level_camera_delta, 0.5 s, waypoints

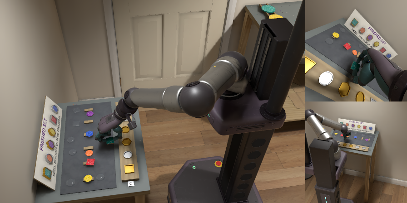R -183 1026 819, -1 100 0, -98 -1 -22, 15, tips 17 26 107, 17 67 108, 6 45 67, -10 41 59, -22 40 53. Base. Camera 1917, -1 70 71, 100 1 0

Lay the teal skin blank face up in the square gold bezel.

R569501406500509499496t500502499i501497499m500500500r500500500l500500500 B500500500
